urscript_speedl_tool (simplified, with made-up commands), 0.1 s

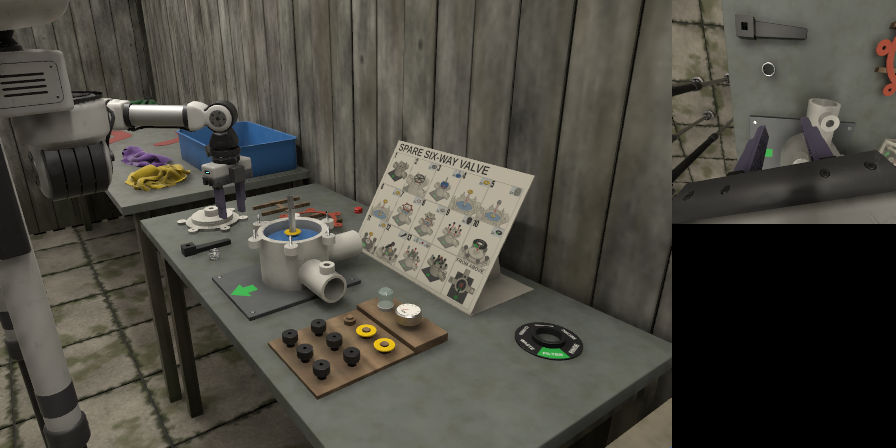R -262 406 1146, 0 100 0, 64 0 77, 46. Base. Camera 1310, -1 37 93, 100 3 0

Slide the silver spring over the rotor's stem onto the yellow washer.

speedl(in_tool([0.176, -0.036, 0.169, 0.04, -0.04, 0.19]), a=5)
rq_move(149)
set_base([0.000, 0.000, 0.00])
